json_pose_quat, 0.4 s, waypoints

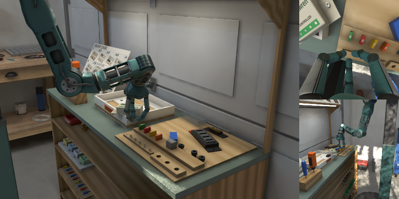R 409 -64 931, -5 6 -100, -26 -96 -5, 17, tips 0 -17 153, 14 8 152, -14 8 153. Base. Camera -194 -1018 1389, 55 77 -32, 81 -58 -1
{"arm": {"position": [0.409, -0.064, 0.931], "rotation": [0.028, -0.990, 0.132, 0.029], "gripper": 0.017, "thumb": [0.000, -0.017, 0.153], "index": [0.014, 0.008, 0.152], "middle": [-0.014, 0.008, 0.153]}, "base": [0.000, 0.000, 0.000]}

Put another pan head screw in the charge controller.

{"arm": {"position": [0.376, -0.084, 0.896], "rotation": [0.000, -0.992, 0.128, 0.000], "middle": [-0.015, 0.008, 0.153]}, "base": [0.000, 0.000, 0.002]}
